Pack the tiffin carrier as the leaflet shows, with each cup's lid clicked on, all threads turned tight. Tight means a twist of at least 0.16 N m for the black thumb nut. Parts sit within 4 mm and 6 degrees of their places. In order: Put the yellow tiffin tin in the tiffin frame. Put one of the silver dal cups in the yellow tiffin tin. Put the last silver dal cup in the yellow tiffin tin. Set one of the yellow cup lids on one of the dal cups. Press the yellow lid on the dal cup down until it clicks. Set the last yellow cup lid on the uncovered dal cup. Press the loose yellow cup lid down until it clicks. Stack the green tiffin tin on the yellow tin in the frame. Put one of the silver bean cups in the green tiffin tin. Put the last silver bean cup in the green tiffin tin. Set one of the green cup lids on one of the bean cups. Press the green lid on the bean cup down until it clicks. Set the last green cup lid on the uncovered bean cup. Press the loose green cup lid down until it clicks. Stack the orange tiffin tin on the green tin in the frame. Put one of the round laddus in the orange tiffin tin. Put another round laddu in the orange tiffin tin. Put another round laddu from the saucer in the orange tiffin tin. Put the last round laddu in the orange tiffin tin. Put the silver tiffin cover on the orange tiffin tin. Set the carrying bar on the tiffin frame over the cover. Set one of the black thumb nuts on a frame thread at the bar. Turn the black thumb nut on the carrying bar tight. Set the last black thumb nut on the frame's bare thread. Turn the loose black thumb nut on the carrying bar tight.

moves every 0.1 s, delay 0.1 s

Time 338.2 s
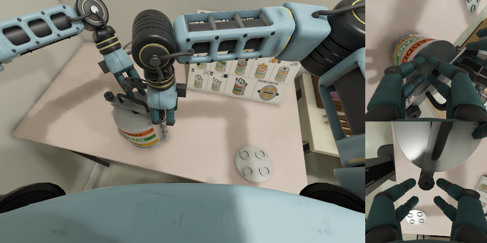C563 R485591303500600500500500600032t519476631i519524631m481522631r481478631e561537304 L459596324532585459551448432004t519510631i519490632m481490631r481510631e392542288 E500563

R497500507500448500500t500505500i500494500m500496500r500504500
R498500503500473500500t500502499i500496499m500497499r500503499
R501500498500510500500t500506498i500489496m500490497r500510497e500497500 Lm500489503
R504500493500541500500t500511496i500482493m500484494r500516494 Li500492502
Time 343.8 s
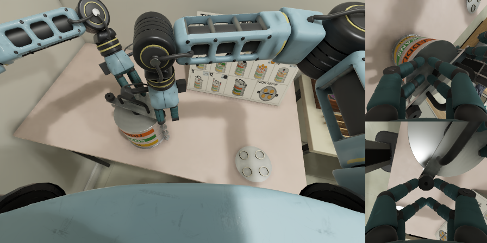C563 R485593303500600500503500600021t519482630i519519631m481506627r481494627e561538304 L459597323532585459551448432004t519510631i519490631m481490631r481510631e393543288 E500563

R496499488501575500500e495491499
R494499490501574500500e493490499
R492499492500574500500
R491499494500571500500
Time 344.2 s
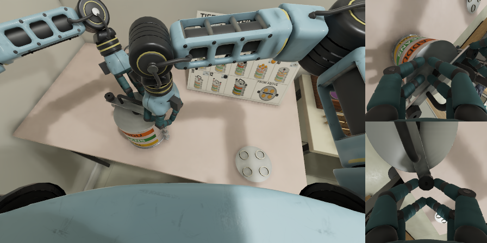C563 R484592300501600500569499573021t519482631i519519631m481506627r481494627e560536304 L459597323532585459551448432004t519510631i519490631m481490631r481510631e393543288 E500563

R493499496500552500500
hold
Lm500488504
hold
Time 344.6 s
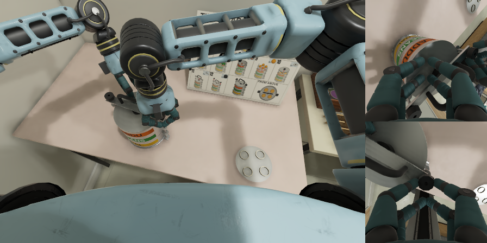C563 R481592298501600500599499516021t519482631i519519631m481506627r481494627e557534304 L459597323532585459551448432004t519510631i519490631m481490631r481510631e393543288 E500563

hold
hold
Rt500506498i500489497m500497499r500503499 Li500494502
R502499499500495500500t500499500i500499500m500499500r500499500
R505499500500477500500t500498500i500502500m500502500r500498500
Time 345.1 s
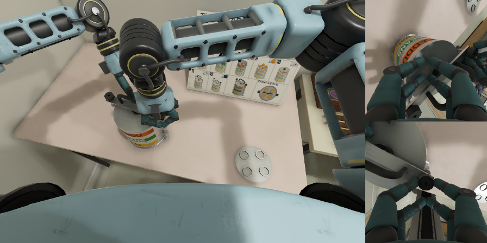C563 R481592298501600500599499516023t519481631i519520631m481507627r481493627e557534304 L459597323532585458551448432004t519510631i519490631m481490631r481510631e393543288 E500563

R508499502500455501500t500496500i500504500m500504500r500496500
R510500504500439501500t500495500i500506500m500511502r500490502
R510500506500431500500t500494500m500513503r500488503
R509500508500428500500t500498500i500502500m500512503r500488503
